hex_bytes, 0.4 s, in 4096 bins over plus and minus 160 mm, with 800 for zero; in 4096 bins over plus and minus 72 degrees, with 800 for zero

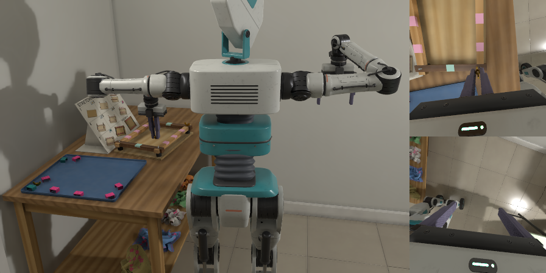R 558 546 1722, 0 100 0, 99 0 -10, 128. L -260 740 1853, 3 99 12, 96 0 -28, 14. Base. Camera 1623, -1 38 93, 100 3 0

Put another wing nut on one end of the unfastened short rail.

80080080080080080000089A8827FA7F87FC855FFF800800800
